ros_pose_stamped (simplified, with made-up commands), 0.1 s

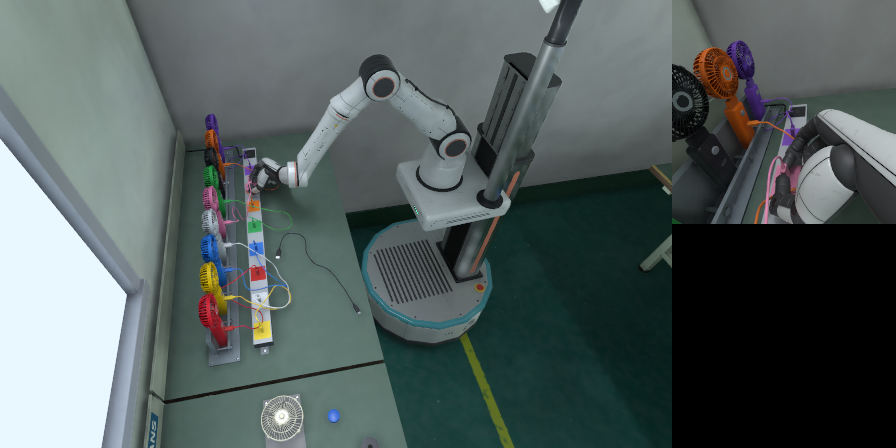R 746 -199 39, 70 -12 -70, -19 -98 -3, 1, tips 24 51 154, 26 83 156, 9 64 88, -15 61 79, -31 59 72. Base. Camera 688 956 1137, -15 -62 -77, -97 25 -1
pose: {position: {x: 0.7455, y: -0.1988, z: 0.0392}, orientation: {x: 0.917, y: -0.093, z: 0.386, w: 0.025}}
gripper: {position: 0.0012}
thumb: {thumb_x: 0.0243, thumb_y: 0.0510, thumb_z: 0.1541}
index: {index_x: 0.0261, index_y: 0.0825, index_z: 0.1561}
middle: {middle_x: 0.0091, middle_y: 0.0644, middle_z: 0.0884}
ring: {ring_x: -0.0147, ring_y: 0.0610, ring_z: 0.0793}
little: {little_x: -0.0314, little_y: 0.0595, little_z: 0.0721}
base: {forward: 0.0000, left: 0.0000, turn_left: 0.000}

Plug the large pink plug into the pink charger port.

pose: {position: {x: 0.7438, y: -0.1989, z: 0.0315}, orientation: {x: 0.918, y: -0.095, z: 0.383, w: 0.024}}
gripper: {position: 0.0000}
thumb: {thumb_x: 0.0273, thumb_y: 0.0740, thumb_z: 0.1421}
index: {index_x: 0.0301, index_y: 0.0605, index_z: 0.1431}
middle: {middle_x: 0.0091, middle_y: 0.0645, middle_z: 0.0883}
ring: {ring_x: -0.0150, ring_y: 0.0611, ring_z: 0.0794}
little: {little_x: -0.0303, little_y: 0.0586, little_z: 0.0728}
base: {forward: 0.0000, left: 0.0001, turn_left: 0.000}
